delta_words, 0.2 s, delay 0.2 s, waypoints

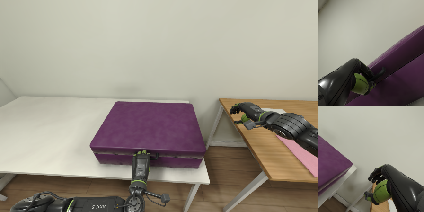R 372 391 442, -3 88 47, -7 -47 88, 34, tips 15 22 125, 21 71 125, 4 71 125, -12 72 122, -27 73 109. L -60 557 329, 0 69 73, -4 73 -69, 0, tips 15 -36 123, 21 -49 124, 5 -48 123, -12 -49 122, -28 -51 110. Base. Head 0 36. Camera 697, 0 59 81, 100 0 0

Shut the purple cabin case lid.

R right 0 tipaway 0 open 1t500500500i500500500m500500500r500500500l500500500 L right 1 down 5 near 3 tipnear 1 tipright 1t502475489i499505498m500501500r500505498l501503499 B500500500 E500501
